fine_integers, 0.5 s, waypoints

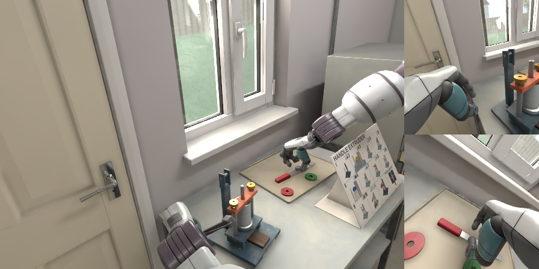R 584 -671 31, 2 -1 -100, 77 -64 2, 9, tips 24 37 133, 26 79 135, 9 55 93. L 833 -164 116, 0 -48 -88, -79 54 -30, 20, tips 22 -38 153, 30 -78 154, 6 -78 155. Base. Camera 575 329 663, 34 -84 -42, -94 -33 -9
58375,-67108,3117,28267,13230,169,896,2369,3731,13330,2613,7881,13487,868,5453,9271,83337,-16406,11609,12496,-25614,6560,1958,2155,-3791,15331,2968,-7765,15422,578,-7812,15467,0,0,0

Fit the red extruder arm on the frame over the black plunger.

58377,-67106,-51,28326,13108,164,930,2363,3723,13330,2590,7893,13489,867,5459,9328,83344,-16413,11609,12495,-25614,6561,1958,2160,-3765,15269,2966,-7843,15447,500,-7845,15433,1,0,-1
